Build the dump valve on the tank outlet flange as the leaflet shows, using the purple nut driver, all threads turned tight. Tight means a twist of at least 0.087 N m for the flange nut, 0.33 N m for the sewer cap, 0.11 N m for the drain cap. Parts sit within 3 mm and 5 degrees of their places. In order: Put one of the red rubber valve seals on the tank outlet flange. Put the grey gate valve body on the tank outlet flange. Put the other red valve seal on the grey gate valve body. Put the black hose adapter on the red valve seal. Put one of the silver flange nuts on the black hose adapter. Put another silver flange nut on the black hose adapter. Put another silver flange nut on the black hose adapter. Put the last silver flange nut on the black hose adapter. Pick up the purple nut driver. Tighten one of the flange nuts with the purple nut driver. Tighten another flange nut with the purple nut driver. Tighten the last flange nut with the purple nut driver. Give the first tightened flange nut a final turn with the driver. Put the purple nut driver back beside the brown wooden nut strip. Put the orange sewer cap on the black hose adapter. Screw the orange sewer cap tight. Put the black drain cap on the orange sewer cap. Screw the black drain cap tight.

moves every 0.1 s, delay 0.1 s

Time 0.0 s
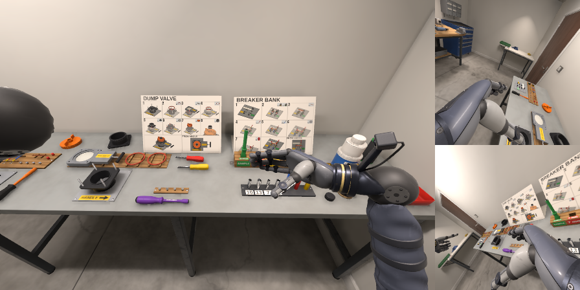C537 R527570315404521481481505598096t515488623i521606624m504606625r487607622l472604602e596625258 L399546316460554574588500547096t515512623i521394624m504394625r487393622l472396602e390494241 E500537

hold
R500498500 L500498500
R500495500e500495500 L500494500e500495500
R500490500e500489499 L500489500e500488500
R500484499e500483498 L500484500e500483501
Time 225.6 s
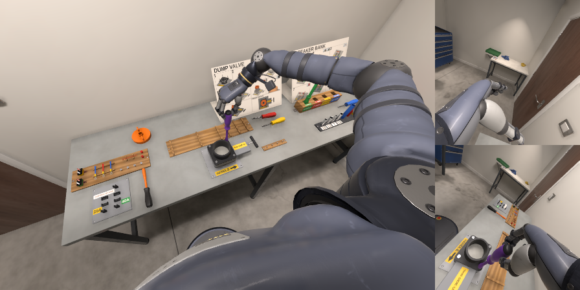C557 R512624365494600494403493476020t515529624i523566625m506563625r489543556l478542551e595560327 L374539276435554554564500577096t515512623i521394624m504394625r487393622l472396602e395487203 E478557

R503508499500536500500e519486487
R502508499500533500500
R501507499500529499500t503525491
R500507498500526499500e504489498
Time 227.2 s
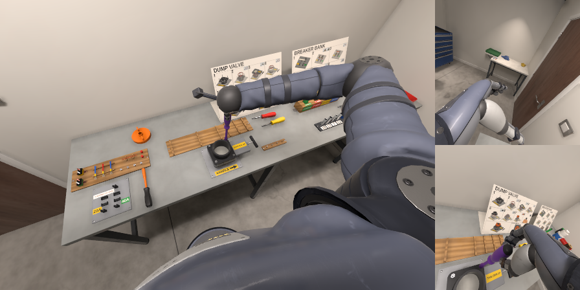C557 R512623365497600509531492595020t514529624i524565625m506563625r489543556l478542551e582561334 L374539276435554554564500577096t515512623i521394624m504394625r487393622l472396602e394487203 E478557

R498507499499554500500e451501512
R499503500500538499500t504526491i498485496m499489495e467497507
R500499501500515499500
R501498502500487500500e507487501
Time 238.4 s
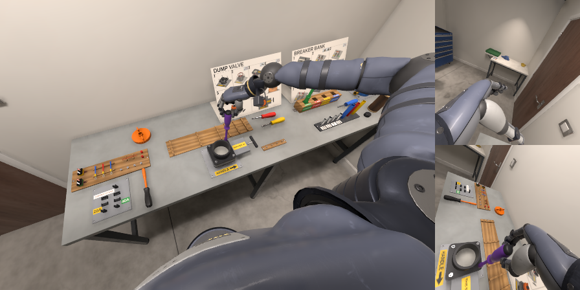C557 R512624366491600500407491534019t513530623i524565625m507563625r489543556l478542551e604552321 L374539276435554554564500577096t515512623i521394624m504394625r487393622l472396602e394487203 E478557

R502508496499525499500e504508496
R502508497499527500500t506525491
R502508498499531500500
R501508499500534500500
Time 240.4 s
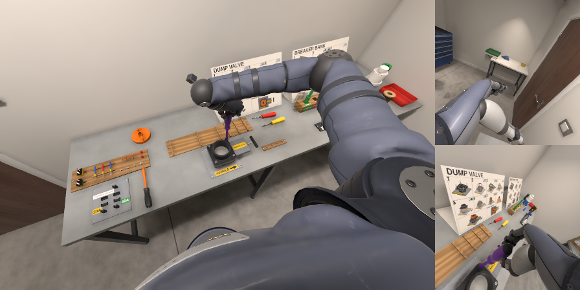C557 R512623364504600508575492566019t514530624i525566626m506563625r489543556l478542551e569559338 L374539276435554554564500577096t515512623i521394624m504394625r487393622l472396602e394487202 E478557

R502499500500448500500
R502499501500448501500e552488477
R502499502500448501500
R501499501500448501500t504523492i496484495m499490496
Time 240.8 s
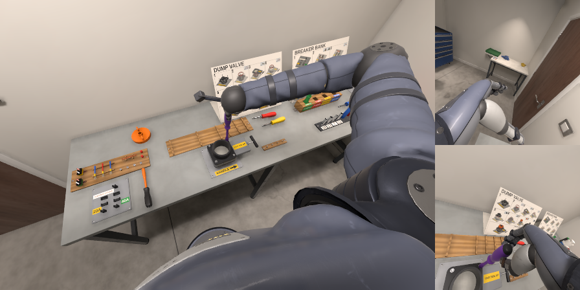C557 R513623364499600508519492598019t514530624i525566626m506563625r489543556l478542551e589553331 L374538276435554554564500577096t515512623i521394624m504394625r487393622l472396602e394487202 E478557

R500499501500450501500e536491475
R500499501500458501500
R500499501500465501500
R499500501500469501500
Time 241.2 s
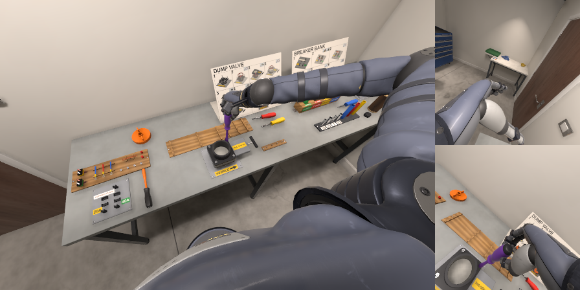C557 R513624364494600505449493586019t514530624i524566626m505563625r489543556l478542551e603550321 L374539276435554554564500577096t515512623i521394624m504394625r487393622l472396602e394487203 E478557

R499499502500473502500e498484500
R500499502500477501500
R500499502500479500500e496498503
R499499501500479500500e499511502
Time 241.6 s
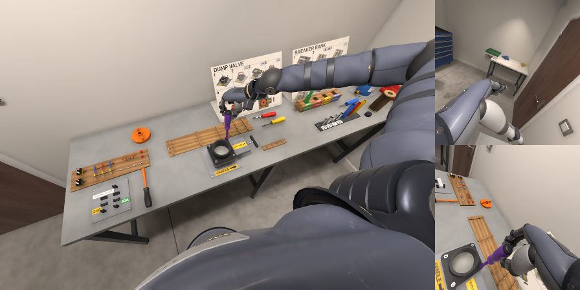C557 R513623365491600501416492553019t514530624i524566626m505562625r489543556l478542551e603543321 L374538276435554554564500577096t515512623i521394624m504394625r487393622l472396602e394487202 E478557

R500500501500478500500e501519501
R500500501500473500500e497526503 Le500500500
R499499501500467501500e490529507
R498499500500463501500
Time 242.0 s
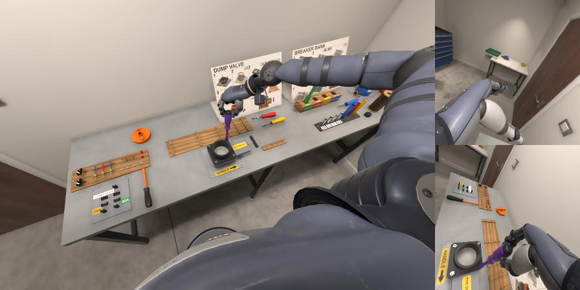C557 R513623365492600498403493522019t514530624i524566626m505562625r489543556l478542551e603551322 L374539276435554554564500577096t515512623i521394624m504394625r487393622l472396602e394487202 E478557

R498500500500458500500
R498500500500455500500
R498504500500469501500
R499509500500488500500
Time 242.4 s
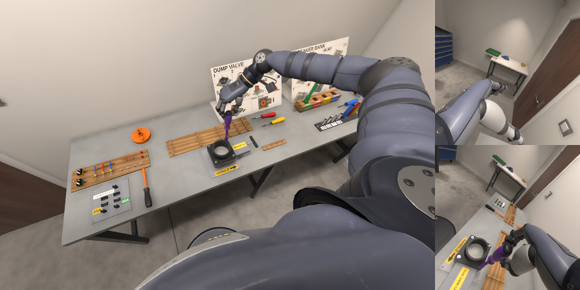C557 R512623365493600494404492471019t514530624i524566626m505562625r489543556l478542551e592559329 L374539276435554554564500577096t515512623i521394624m504394625r487393622l472396602e394487203 E478557

R501508500t502524491i498483494
hold
hold
hold
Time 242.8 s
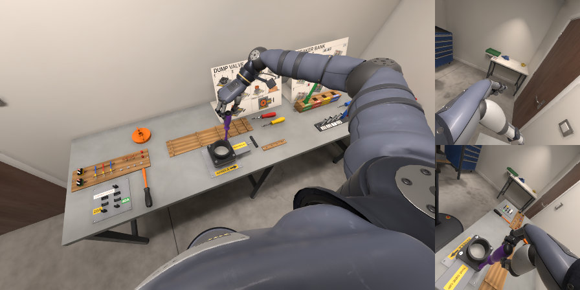C557 R511624366494600493412491454019t513530623i525566625m505563625r489543556l478542551e589561331 L374539276435554554564500577096t515512623i521394624m504394625r487393622l472396602e394487204 E478557

hold
R502508500500521499500t505525491m501490496
R504508499500541499500
R506507498500545499500e533489480
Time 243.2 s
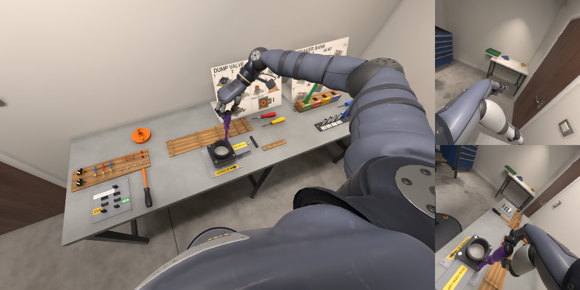C557 R511624366493600493407491464019t511530623i525565625m506563625r489543556l478542551e592560329 L374539276435554554564500577096t515512623i521394624m504394625r487393622l472396602e395487203 E478557

R505508498500539499500e523485485
R503508499500535500500e516485489
R501508499499531500500t507525491
R501508498499528500500
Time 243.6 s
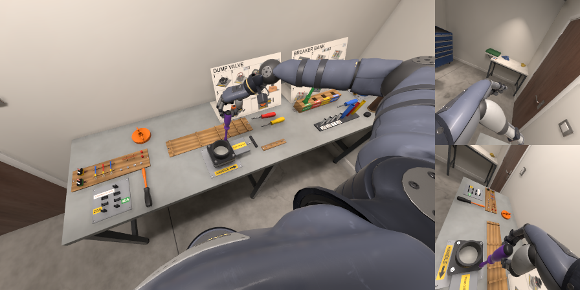C557 R512624366491600498402492516019t511530623i525565625m507563625r489543556l478542551e602554323 L374539276435554554564500577096t515512623i521394624m504394625r487393622l472396602e394487204 E478557

R501508497499526499500e506500495 Le500500499
R502508496499525500500e506511494
R502508497500528500500e505521494
R502508498500532499500t508525491i496483494e502526496
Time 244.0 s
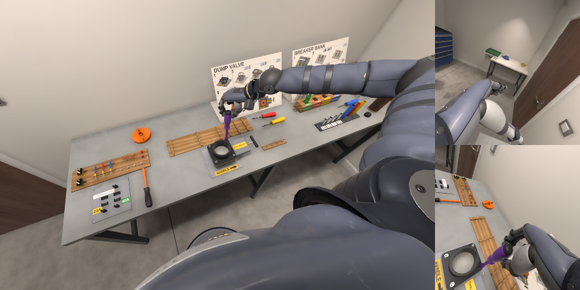C557 R512624365491600502418492557019t512530623i525565625m507563625r489543556l478542551e606553320 L374539276435554554564500577096t515512623i521394624m504394625r487393622l472396602e395487203 E478557

R501508499499534500500e495527500
R500508499499540500500e486526507
R499508498500547500500e474524516
R498508497500551500500t504525490i497485495m499489495
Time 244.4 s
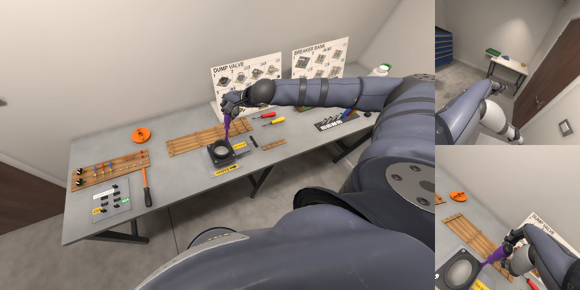C557 R513624365493600505456492589019t514530623i525566625m507563625r489543556l478542551e604563320 L374539276435554554564500577096t515512623i521394624m504394625r487393622l472396602e394487203 E478557

R498508497500552500500
R498508498499552499500e447519525
R497507499499550499500e446515522
R498505499500531499500
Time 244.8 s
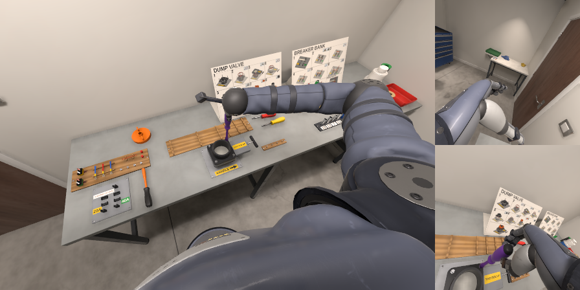C557 R513624365498600509529492595019t512530623i524566625m506563624r489543556l478542551e587572329 L374539276435554554564500577096t515512623i521394624m504394625r487393622l472396602e394487203 E478557

R499503499500507499500
R501500500500493500500
R502498500500488500500e511498496
R501497501500474501500
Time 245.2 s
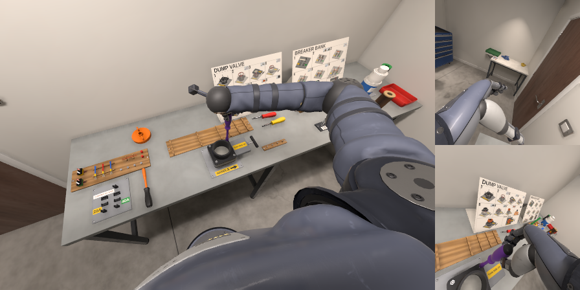C557 R513624364501600509551491586019t513530623i524566625m506563624r489543556l478542551e581573332 L374539276435554554564500577096t515512623i521394624m504394625r487393622l472396602e395487203 E478557

R501497502500457501500
R501498501500446500500
R501498500501443501500e549477472
R501498500500449502500
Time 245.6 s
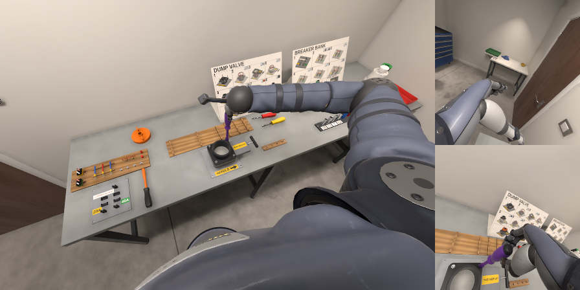C557 R513623364498600508507493599019t513530623i524566625m506563624r489543556l478542551e596569324 L374539276435554554564500577096t515512623i521394624m504394625r487393622l472396602e395487202 E478557

R501498501500456502500
R499499502500461501500
R498498502500465501500
R498498502500468502500
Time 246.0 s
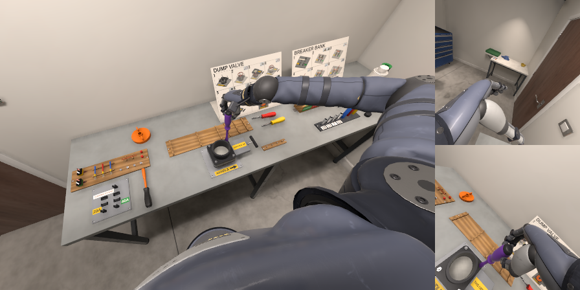C557 R513624364493600503440493580019t513530623i524566625m506563624r489543556l478542551e606562317 L374539276435554554564500577096t515512623i521394624m504394625r487393622l472396602e394487203 E478557

R499498501500469502500
R500498501501470501500
R500499501501469500500
R499499502500467500500e486513510
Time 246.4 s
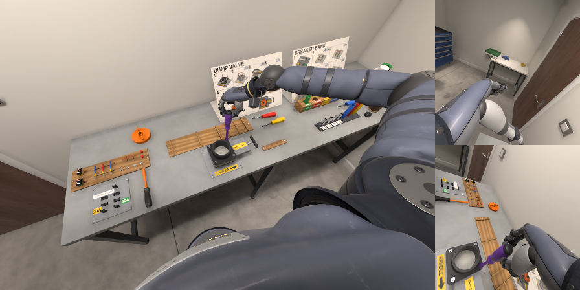C557 R513623365491600499410493544019t513530623i524566625m506563624r489543556l478542551e606560318 L374539276435554554564500577096t515512623i521394624m504394625r487393622l472396602e394487202 E478557

R498499501500465501500
R498500500500458501500
R497500501500451500500
R497503500500461500500
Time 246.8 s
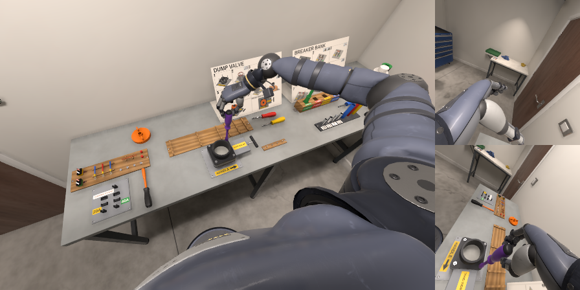C557 R512623365492600495401492487019t513530623i524566625m506563624r489543556l478542551e599565323 L374539276435554554564500577096t515512623i521394624m504394625r487393622l472396602e394487202 E478557

R498508500500482500500
R501508499
R503507498
Rt503525491
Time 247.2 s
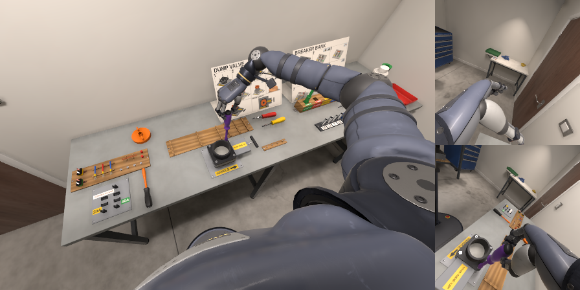C557 R512624365493600493412491454019t513530623i524566625m506563624r489543556l478542551e590568328 L374539276435554554564500577096t515512623i521394624m504394625r487393622l472396602e395487202 E478557

hold
hold
R501508501499512499500
R502508500499530499500
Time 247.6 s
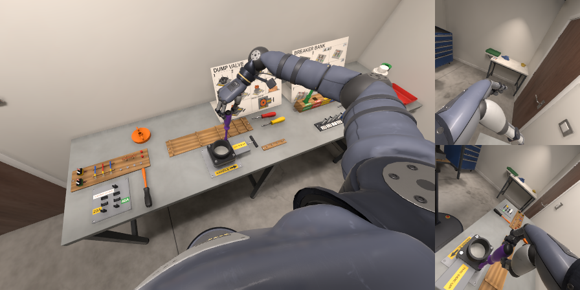C557 R511624366493600493412491454019t512530623i524566625m506563624r489543556l478542551e589568329 L374539276435554554564500577096t515512623i521394624m504394625r487393622l472396602e394487203 E478557

R505508498500541499500
R506508497500543499500
R504508498500530499500
R501508500499514500500t507524492m500488495
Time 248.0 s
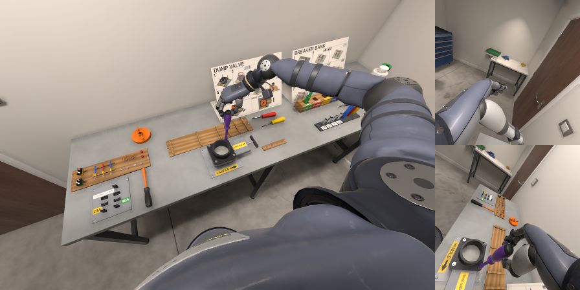C557 R512624366491600497400491503019t510531623i524566625m506564624r489543556l478542551e601566322 L374539276435554554564500577096t515512623i521394624m504394625r487393622l472396602e394487203 E478557

hold
hold
R502507499500513499500
R503507498500523499500
